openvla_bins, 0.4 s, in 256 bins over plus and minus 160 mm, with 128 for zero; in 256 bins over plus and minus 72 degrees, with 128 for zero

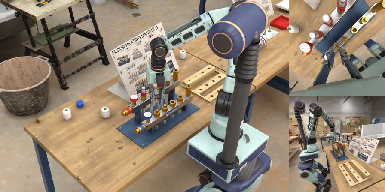R 58 21 1704, 0 79 62, 97 -14 19, 22. Base. Camera 1253, 0 -78 -62

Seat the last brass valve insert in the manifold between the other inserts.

128 128 128 128 128 128 40 127 142 128
